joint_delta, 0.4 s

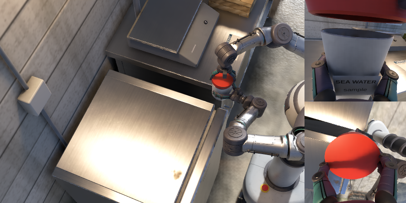R joints 118 0 77 56 -59 -96 -145, 376 6 196, -2 0 -100, -94 -34 2, 78, tips 0 -49 95, 8 41 98, -8 40 98. L joints 90 21 65 124 -15 92 21, 385 3 125, 97 -24 0, -24 -97 0, 66, tips 0 38 96, 8 -39 97, -8 -39 97. Torso joints 292. Camera 183 857 1646, 25 -40 -88, -91 -40 -8

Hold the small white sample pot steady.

R493501500496503499491485t500541501i500469498m500464497 L500500500500500500500485t500460491i500536495m500536495
